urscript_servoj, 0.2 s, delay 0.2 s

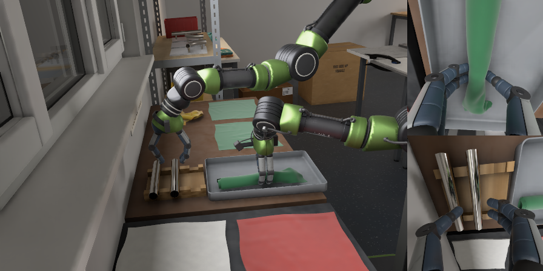R joints -17 39 55 -13 -56 -160, 740 -47 897, 0 0 -100, -100 0 0, 44, tips 0 -31 146, 12 29 147, -12 30 146. L joints -22 6 94 37 -84 113, 473 -7 826, 0 -1 -100, 0 -100 1, 25, tips 0 25 146, 12 -18 147, -12 -18 147. Torso joints 656. Base. Camera 673 917 1370, -3 -92 -39, -100 6 -7
servoj([-0.2880, 0.6883, 0.9628, -0.2235, -0.9833, -2.7916]) # right
rq_move(166) # right
set_thumb([0.000, -0.031, 0.146]) # right
set_index([0.012, 0.029, 0.147]) # right
set_middle([-0.012, 0.030, 0.146]) # right
servoj([-0.3792, 0.1024, 1.6404, 0.6493, -1.4604, 1.9670]) # left
rq_move(204) # left
set_thumb([0.000, 0.025, 0.146]) # left
set_index([0.012, -0.018, 0.147]) # left
set_middle([-0.012, -0.018, 0.147]) # left
set_torso([0.656])
set_base([0.000, 0.000, 0.0000])

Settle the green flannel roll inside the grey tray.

servoj([-0.2880, 0.6879, 0.9643, -0.2234, -0.9841, -2.7918]) # right
set_thumb([0.000, -0.031, 0.145]) # right
set_index([0.012, 0.030, 0.147]) # right
servoj([-0.3828, 0.1042, 1.6474, 0.6470, -1.4672, 1.9752]) # left
rq_move(233) # left
set_thumb([0.000, 0.009, 0.141]) # left
set_index([0.012, -0.006, 0.143]) # left
set_middle([-0.012, -0.005, 0.143]) # left
set_base([0.000, 0.000, 0.0003])
